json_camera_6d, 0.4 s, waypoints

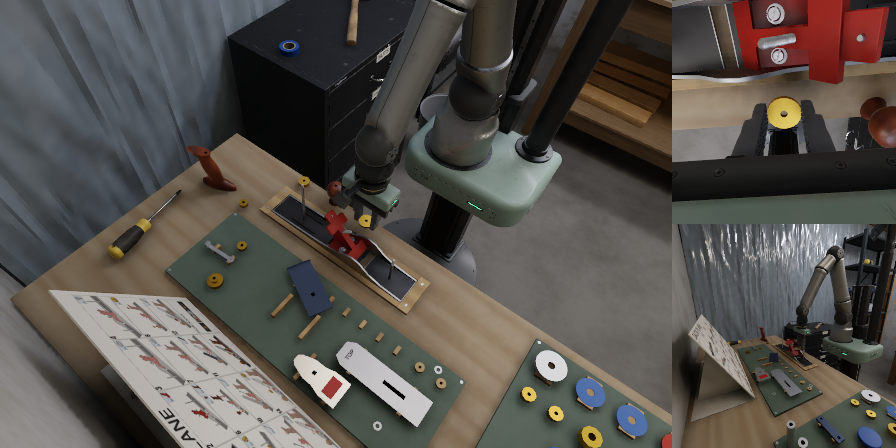R 66 -10 954, -3 58 82, -78 -52 34, 31. Base. Camera 1639, 3 -57 -82
{"arm": {"position": [0.066, -0.010, 0.954], "rotation": [-0.625, 0.628, -0.464, -0.780, -0.523, 0.343], "gripper": 0.031}, "base": [0.000, 0.000, 0.000]}

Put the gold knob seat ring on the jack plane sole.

{"arm": {"position": [0.094, 0.017, 0.865], "rotation": [-0.624, 0.627, -0.466, -0.781, -0.522, 0.343], "gripper": 0.022}, "base": [0.000, 0.000, 0.000]}
